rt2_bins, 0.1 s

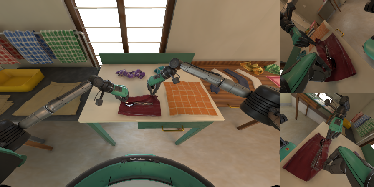R 481 -78 932, -8 0 -100, 4 100 -1, 0, tips 14 39 126, 17 52 126, 6 45 63, -11 43 56, -22 42 51. L 449 107 896, 16 1 -99, -9 100 0, 0, tips 14 -41 124, 16 -52 126, 7 -44 67, -10 -42 59, -22 -40 53. Base. Head 0 48. Camera 96 0 1393, 64 0 -77, 0 -100 0

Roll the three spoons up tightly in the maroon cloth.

0 128 128 128 128 128 128 254 128 128 128 128 128 128 128 128 128 128 128 128 128 128 128 126 127 131 127 130 137 227 128 131 128 128 125 128 128 128 128 128 128 128 128 128 128 128 128 128 128 128
